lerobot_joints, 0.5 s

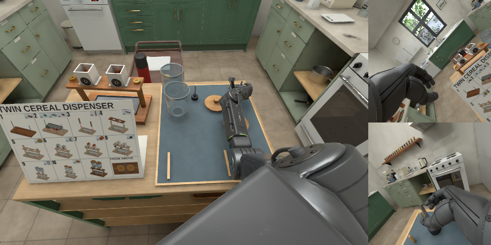R joints 20 16 30 66 -57 -44 142, 523 -642 79, 76 -50 -41, -55 -84 0, 26, tips 13 20 105, 20 58 106, 5 58 105, -8 34 55, -18 32 50. L joints 116 73 -94 96 103 -52 -9, 573 330 455, 36 -11 -93, -79 50 -36, 16, tips 13 -25 105, 20 -53 105, 5 -54 106, -8 -34 55, -18 -33 50. Torso joints 850. Base. Head -33 52. Camera 118 -40 633, 52 -33 -79, -54 -84 0
{"right_j1.pos": 19.7, "right_j2.pos": 16.2, "right_j3.pos": 29.6, "right_j4.pos": 66.1, "right_j5.pos": -56.9, "right_j6.pos": -43.7, "right_j7.pos": 142.0, "right_grip.pos": 32, "right_thumb_x.pos": 12.9, "right_thumb_y.pos": 19.9, "right_thumb_z.pos": 104.7, "right_index_x.pos": 20.1, "right_index_y.pos": 58.4, "right_index_z.pos": 105.8, "right_middle_x.pos": 5.3, "right_middle_y.pos": 58.2, "right_middle_z.pos": 105.3, "right_ring_x.pos": -8.3, "right_ring_y.pos": 33.6, "right_ring_z.pos": 55.5, "right_little_x.pos": -18.3, "right_little_y.pos": 32.3, "right_little_z.pos": 50.0, "left_j1.pos": 116.5, "left_j2.pos": 72.8, "left_j3.pos": -94.2, "left_j4.pos": 95.9, "left_j5.pos": 102.8, "left_j6.pos": -51.5, "left_j7.pos": -8.9, "left_grip.pos": 20, "left_thumb_x.pos": 12.9, "left_thumb_y.pos": -24.7, "left_thumb_z.pos": 104.6, "left_index_x.pos": 19.7, "left_index_y.pos": -53.2, "left_index_z.pos": 105.3, "left_middle_x.pos": 5.3, "left_middle_y.pos": -53.8, "left_middle_z.pos": 105.6, "left_ring_x.pos": -7.9, "left_ring_y.pos": -34.0, "left_ring_z.pos": 55.3, "left_little_x.pos": -17.7, "left_little_y.pos": -33.0, "left_little_z.pos": 50.2, "t1.pos": 850.3, "forward.pos": 0.0, "left.pos": 0.0, "turn_left.pos": 0.0, "pan.pos": -32.5, "tilt.pos": 52.0}

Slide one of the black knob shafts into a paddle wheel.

{"right_j1.pos": 21.0, "right_j2.pos": 16.8, "right_j3.pos": 29.4, "right_j4.pos": 63.4, "right_j5.pos": -57.9, "right_j6.pos": -43.0, "right_j7.pos": 143.4, "right_grip.pos": 29, "right_thumb_x.pos": 13.0, "right_thumb_y.pos": 22.2, "right_thumb_z.pos": 104.8, "right_index_x.pos": 20.1, "right_index_y.pos": 55.9, "right_index_z.pos": 105.8, "right_middle_x.pos": 5.3, "right_middle_y.pos": 56.8, "right_middle_z.pos": 105.3, "right_ring_x.pos": -8.3, "right_ring_y.pos": 33.7, "right_ring_z.pos": 55.9, "right_little_x.pos": -18.1, "right_little_y.pos": 32.3, "right_little_z.pos": 50.0, "left_j1.pos": 116.5, "left_j2.pos": 72.9, "left_j3.pos": -94.2, "left_j4.pos": 95.9, "left_j5.pos": 102.8, "left_j6.pos": -51.5, "left_j7.pos": -8.9, "left_grip.pos": 21, "left_thumb_x.pos": 12.9, "left_thumb_y.pos": -24.5, "left_thumb_z.pos": 104.6, "left_index_x.pos": 20.2, "left_index_y.pos": -52.9, "left_index_z.pos": 105.3, "left_middle_x.pos": 5.2, "left_middle_y.pos": -53.5, "left_middle_z.pos": 105.5, "left_ring_x.pos": -7.9, "left_ring_y.pos": -34.0, "left_ring_z.pos": 55.4, "left_little_x.pos": -17.5, "left_little_y.pos": -33.1, "left_little_z.pos": 50.2, "t1.pos": 850.3, "forward.pos": 0.0, "left.pos": 0.0, "turn_left.pos": 0.0, "pan.pos": -32.5, "tilt.pos": 52.0}
